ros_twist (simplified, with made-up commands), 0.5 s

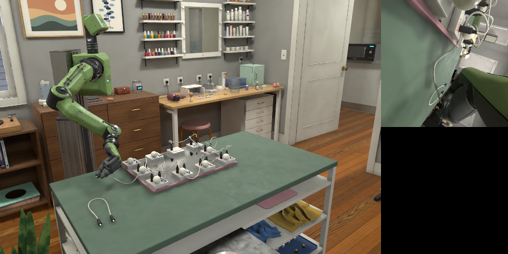R 287 -733 895, -46 -81 -37, 89 -44 -14, 0, tips 13 37 125, 16 58 127, 7 45 65, -10 42 58. Base. Camera 688 -1806 1415, -4 96 -29, 100 4 -2

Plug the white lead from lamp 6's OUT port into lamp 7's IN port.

twist: {linear: {x: 0.039, y: 0.060, z: 0.019}, angular: {x: 0.07, y: -0.57, z: -0.25}}
gripper: {position: 0.000}
thumb: {thumb_x: 0.002, thumb_y: 0.000, thumb_z: 0.000}
index: {index_x: -0.001, index_y: 0.002, index_z: 0.000}
middle: {middle_x: 0.000, middle_y: 0.000, middle_z: 0.000}
ring: {ring_x: 0.000, ring_y: 0.000, ring_z: 0.000}
cmd_vel: {linear: {x: 0.000, y: 0.000}, angular: {z: 0.000}}
